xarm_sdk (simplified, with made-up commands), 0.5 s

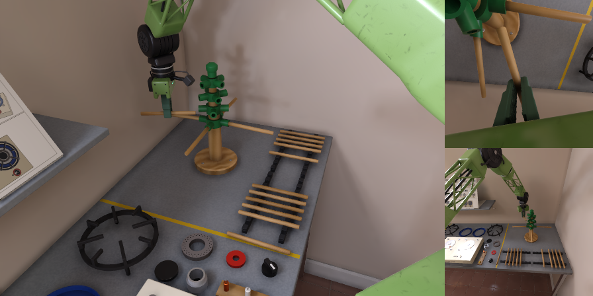R 950 221 199, -1 0 -100, -89 45 1, 10. Base. Camera 24 465 688, 76 -35 -54, -43 -90 -3
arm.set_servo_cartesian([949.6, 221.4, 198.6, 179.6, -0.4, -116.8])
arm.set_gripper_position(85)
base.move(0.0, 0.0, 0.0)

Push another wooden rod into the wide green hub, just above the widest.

arm.set_servo_cartesian([980.9, 207.2, 194.4, 180.1, 0.0, -115.3])
arm.set_gripper_position(0)
base.move(0.1, 0.0, 0.0)
